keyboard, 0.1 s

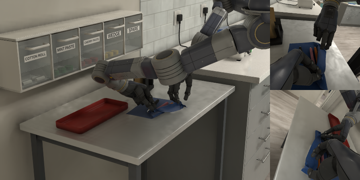R 179 544 1542, 1 100 0, -82 0 -57, 31, tips 15 24 124, 24 69 125, 6 70 125, -10 40 66, -22 39 59. L 62 553 1473, 60 74 -31, -41 -4 -91, 0, tips 14 -38 126, 23 -48 125, 8 -49 126, -10 -43 56, -22 -42 51. Base. Camera 1443, 0 31 95, 100 1 0

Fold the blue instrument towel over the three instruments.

R> d1 f4 s1 x8 thumb 0 7 -1 index 0 -3 0 middle 0 -3 -1 ring 0 1 -2 little 0 0 -1
